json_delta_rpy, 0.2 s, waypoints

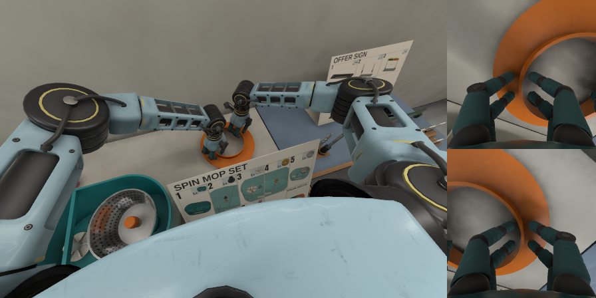R 489 -205 31, 0 0 -100, 50 -86 0, 20, tips 18 -18 131, 19 18 131, -19 18 131, -19 -18 132. L 413 -74 31, 0 0 -100, 50 -87 0, 22, tips 19 19 131, 19 -19 131, -19 -19 131, -19 19 131. Base. Camera 117 -20 613, 45 -14 -88, -29 -96 0

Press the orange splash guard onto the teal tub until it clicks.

{"right": {"position": {"x": 0.0, "y": 0.0, "z": 0.1}, "rotation": {"roll": -0.5, "pitch": 0.1, "yaw": -0.5}, "grip": 0.12, "thumb": {"thumb_x": 0.0, "thumb_y": 4.5, "thumb_z": 0.0}, "index": {"index_x": 0.0, "index_y": -4.6, "index_z": 0.0}, "middle": {"middle_x": 0.0, "middle_y": -5.6, "middle_z": -0.5}, "ring": {"ring_x": 0.0, "ring_y": 6.0, "ring_z": -1.0}}, "left": {"position": {"x": 0.1, "y": 0.0, "z": 0.1}, "rotation": {"roll": -0.4, "pitch": -0.4, "yaw": -0.2}, "grip": 0.12, "thumb": {"thumb_x": 0.0, "thumb_y": -4.9, "thumb_z": 0.0}, "index": {"index_x": 0.0, "index_y": 5.0, "index_z": 0.0}, "middle": {"middle_x": 0.0, "middle_y": 5.0, "middle_z": 0.0}, "ring": {"ring_x": 0.0, "ring_y": -5.0, "ring_z": 0.0}}, "base": {"forward": 0.1, "left": -0.3, "turn_left": 0.0}}
